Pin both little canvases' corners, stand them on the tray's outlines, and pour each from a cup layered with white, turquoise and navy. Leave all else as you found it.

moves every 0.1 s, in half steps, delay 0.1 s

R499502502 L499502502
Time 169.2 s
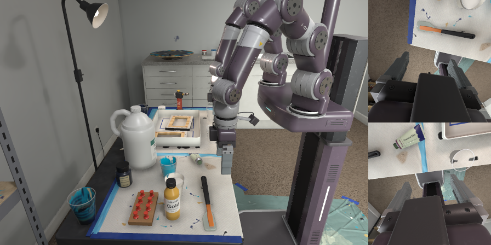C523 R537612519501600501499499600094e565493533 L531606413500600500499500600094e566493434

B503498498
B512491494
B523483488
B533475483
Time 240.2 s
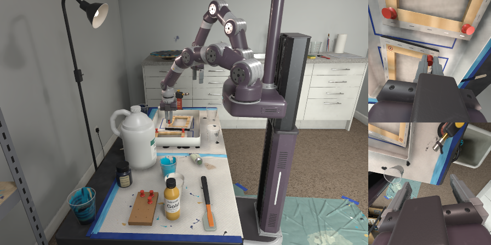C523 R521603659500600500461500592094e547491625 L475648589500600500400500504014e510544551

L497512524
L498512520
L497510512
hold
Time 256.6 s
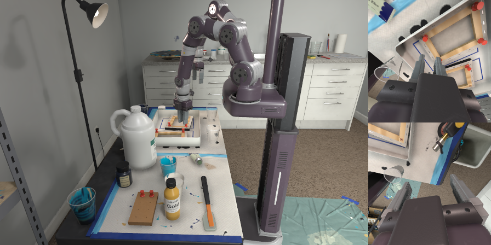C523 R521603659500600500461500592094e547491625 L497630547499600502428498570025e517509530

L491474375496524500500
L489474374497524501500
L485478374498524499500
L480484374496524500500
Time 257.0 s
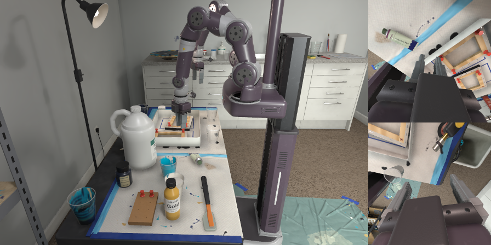C523 R521603659500600500461500592094e547491625 L495623516499600502444498583025e516499506

L475490375496526500500
L469494376496528500500
L459502377496528500500
L453512381496528500500
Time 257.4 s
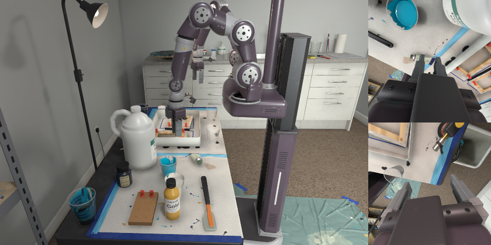C523 R521603659500600500461500592094e547491625 L490620492500600502459498591025e516498493

L446522384496528500500
L439528388496528500500
L433534394496528500500
L431540398497528501500
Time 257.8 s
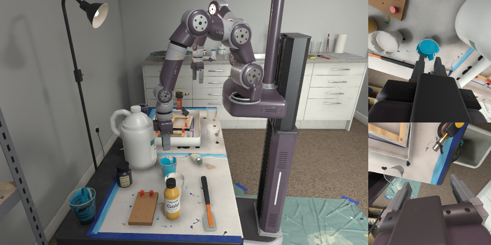C523 R521603659500600500461500592094e547491625 L479624467500600502480498598025e510505477

L432548400496526502500
L435554407496524502500
L444566422497518501500
L458574442497510501500
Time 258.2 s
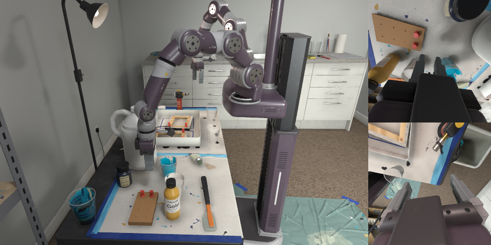C523 R521603659500600500461500592094e547491625 L463635443501600501501499600025e500526462

L472564465
L483546482496502502500
L491524492
L496510500499500502500
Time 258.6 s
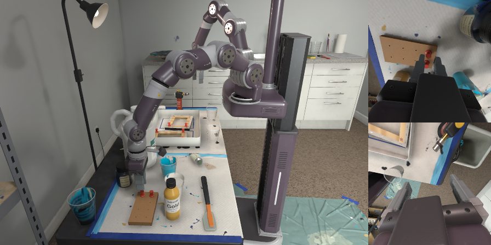C523 R521603659500600500461500592094e547491625 L458646436501600501504499600025e497536458

hold
L499502502
hold
hold
L503508502
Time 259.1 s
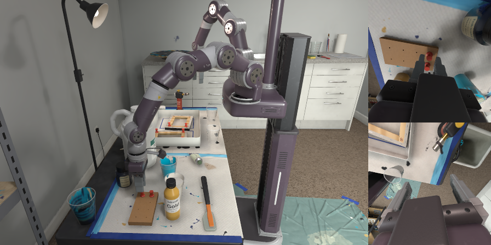C523 R521603659500600500461500592094e547491625 L458647436500600500504500600025e497537458

L507516504
L507524504
L501528503
L499528502
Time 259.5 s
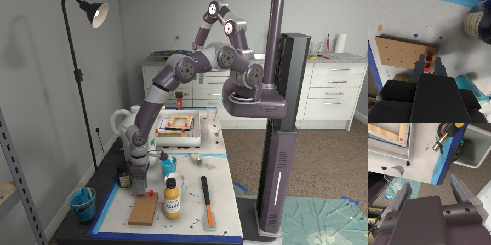C523 R521603659500600500461500592094e547491625 L459652436500600500504500600025e497540458

L499522502
L499512502
hold
hold
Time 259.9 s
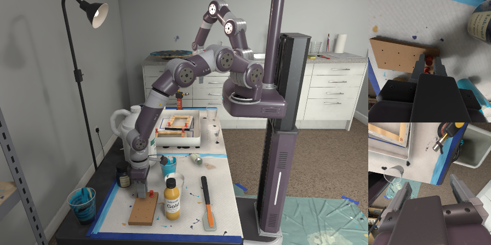C523 R521603659500600500461500592094e547491625 L459654436500600500504500600025e497542458

L499502502498500499475
hold
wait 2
L499500502
L498486503
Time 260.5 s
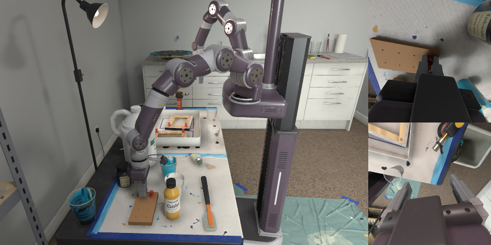C523 R521603659500600500461500592094e547491625 L459654436500600500504500600013e496542458

L500466504
L509444517
L516428531
L527426549
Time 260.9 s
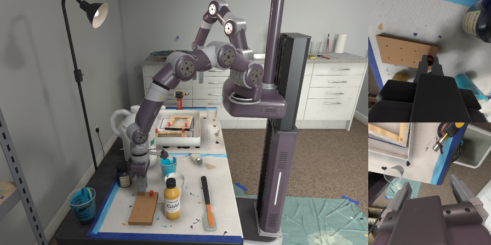C523 R521603659500600500461500592094e547491625 L460647438500600499504501600013e498535459

L535432563501502498500
L542442574
L546452582
L547458584501502498500
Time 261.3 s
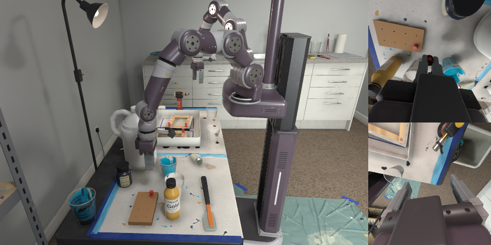C523 R521603659500600500461500592094e547491625 L468631450499600499505501600013e503516468

L548460587
L546466591503502499500
L544472594
L539480598502502497500
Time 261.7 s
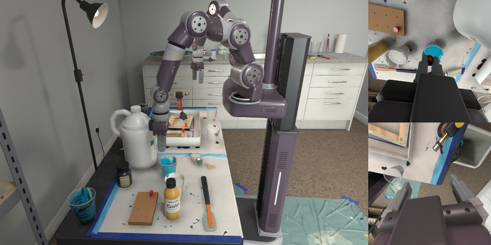C523 R521603659500600500461500592094e547491625 L479621471499600499507501600013e512501482

L537486602502504497500
L536492603
L533498604503502499500
L530504605
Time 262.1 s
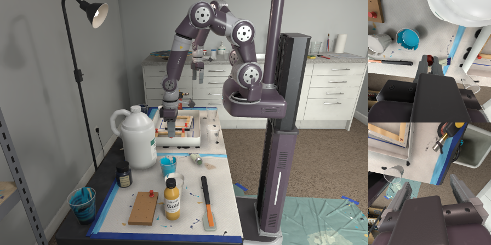C523 R521603659500600500461500592094e547491625 L487618490500600499508501600013e516498492

L528508605503502499500
L524512608503504499500
L524514608
L522518607503502499500
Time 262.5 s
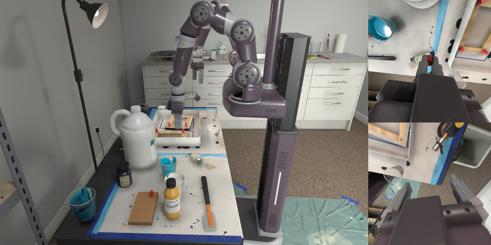C523 R521603659500600500461500592094e547491625 L493619512500600499510501599013e518497506

L521520608503502499500
L521520608
L521520608503502499500
L522522607
